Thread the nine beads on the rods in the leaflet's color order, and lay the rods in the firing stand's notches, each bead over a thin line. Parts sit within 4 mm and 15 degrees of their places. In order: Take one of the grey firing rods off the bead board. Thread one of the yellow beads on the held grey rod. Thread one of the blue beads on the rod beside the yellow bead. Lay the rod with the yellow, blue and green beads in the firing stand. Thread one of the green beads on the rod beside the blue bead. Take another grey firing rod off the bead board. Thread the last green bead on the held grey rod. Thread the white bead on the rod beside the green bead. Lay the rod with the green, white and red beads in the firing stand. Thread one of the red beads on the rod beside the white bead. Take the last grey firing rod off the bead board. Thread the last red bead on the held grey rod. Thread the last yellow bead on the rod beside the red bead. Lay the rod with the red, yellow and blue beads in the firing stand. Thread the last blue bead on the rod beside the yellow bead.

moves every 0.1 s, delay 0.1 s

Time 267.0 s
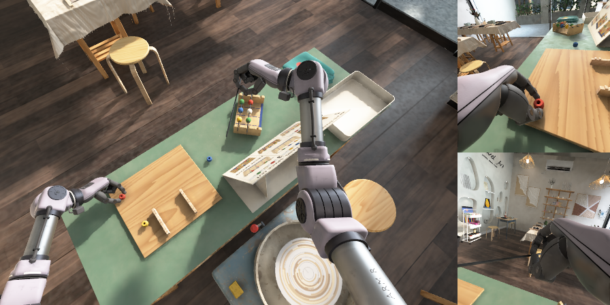C565 R505636368433575502448452571000t514539608i521550609m505544569r489540561l473539555e548623272 L394711302545588488475500403008t515471625i522439626m505456574r489460566l473462559e391639214 E500565

Lt501493497i499511495m500500497r500500497l500500497
Lt501494498i500508497
Lt501496499i500503499m500500497r500500497
Li500502500m500500497r500500497l500500498
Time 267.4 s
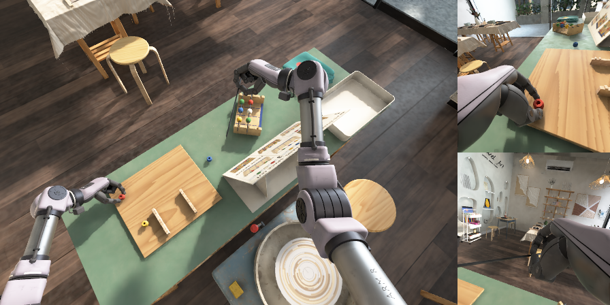C565 R505636368433575502448452571000t514539608i521550609m505544569r489540561l473539555e548623272 L394711302545589488475500403008t515472624i521441625m505456571r489460563l473462556e391639214 E500565

Lm500500497
L500498500i500504499m500500497r500499498l500499498
L502487501501501500500
L506476502502502499500
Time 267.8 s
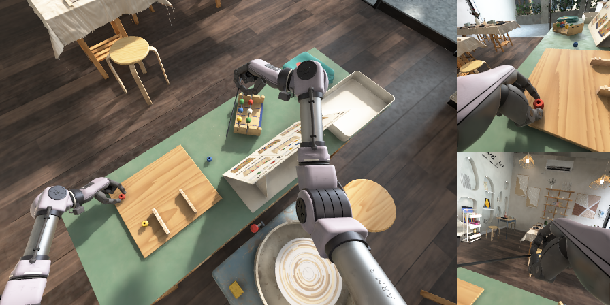C565 R505636369433575502448452571000t514539608i521550609m505544569r489540561l473539555e548623272 L394710302545588488475500403009t515472624i522440625m505456568r489459560l473462554e390638213 E500565

L521474503506505497500
L539480505511508494500
L550487505513509492500t501495499i500505498
L551489506514509491500t501494499i499506498m500500499r500499499l500500499
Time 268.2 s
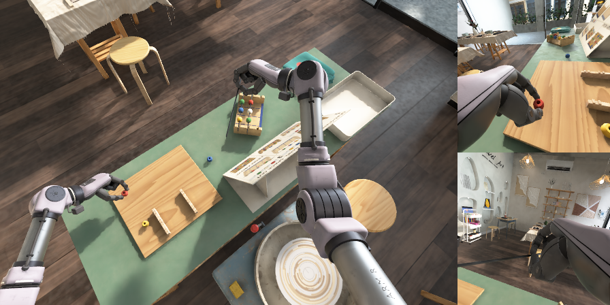C565 R505636368433575502448452571000t514539608i521550609m505544569r489540561l473539555e548623272 L406701304549587494467512406008t515472624i522440625m505456567r488459560l473461554e391639209 E500565

L550489506515509492500t501493499i499507498m500499498r500499498l500499499
L548488506516508492500t501491499i499508498l500499498
L547487506516506492500t501493499i499507498m500499498r500499498
L546486505516505492500t501494499i499506498r500500499
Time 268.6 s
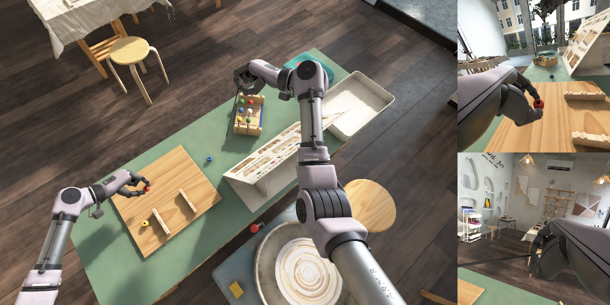C565 R505636368433575502448452571000t514539608i521550609m505544569r489540561l473539555e548623272 L427696307558581506459536416008t514471624i522441625m505455565r488458558l472460552e398644208 E500565

L545484505517505492500t502495499i500505499
L543483505517504492500m500501501r500501501l500500501
L542480505517503492500t502496499i500504499
L542478504517502492500t501495499i499506498
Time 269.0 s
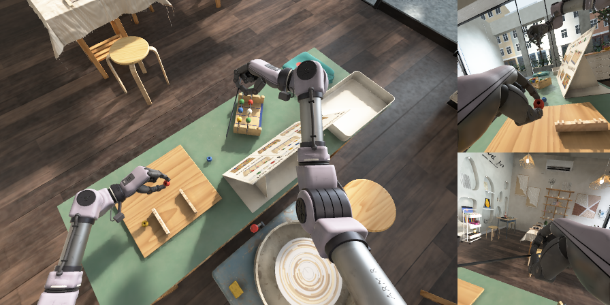C565 R505636369433575502448452571000t514539608i521550609m505544569r489540561l473539555e548623272 L446688310568571521460559430009t515471624i522440626m505456565r488458558l472460552e407649207 E500565

L540475504517500493500t501494498i500507497
L538473504517499493500i500506498
L536471504517498492500t501495499i500504499
L533471504517497492500
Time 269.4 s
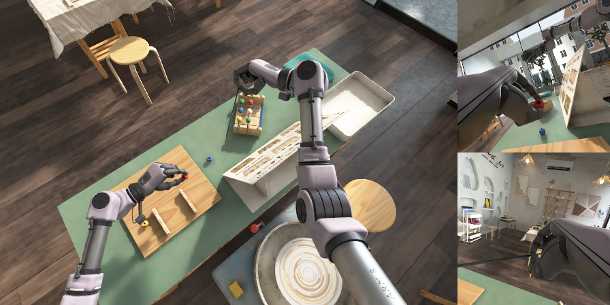C565 R505636368433575502448452571000t514539608i521550609m505544569r489540561l473539555e548623272 L463677312574556537467578448008t515472624i522441625m505456565r488458558l472460553e416653205 E500565

L531469504517497492500t501494499i499506498
L530467504517496492500t501495499i500505498
L527465503516494493500t501494499i499506498
L525464502516493493500t501495499i500505499
